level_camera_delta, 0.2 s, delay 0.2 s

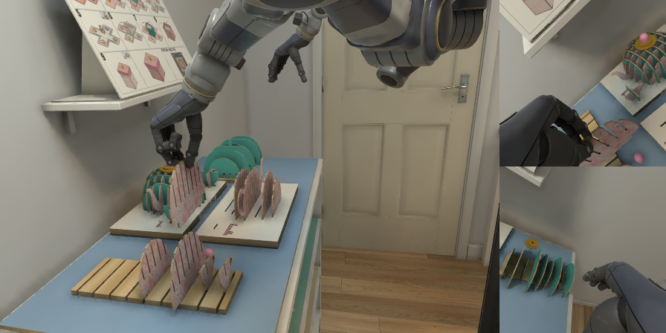R 112 120 1208, 0 100 0, -82 0 57, 96, tips 15 -12 123, 21 106 124, 4 106 125, -13 107 122, -28 104 102. L -131 204 656, 4 100 -1, 93 -4 -35, 0, tips 16 -42 124, 21 -56 124, 4 -53 122, -10 -40 66, -21 -39 60. Base. Camera 436, -2 32 95, 100 6 0

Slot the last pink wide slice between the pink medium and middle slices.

R500500500500500500500 L553491589502503501500t502486494i500506498m500506497r500500500l500500500 B500500500
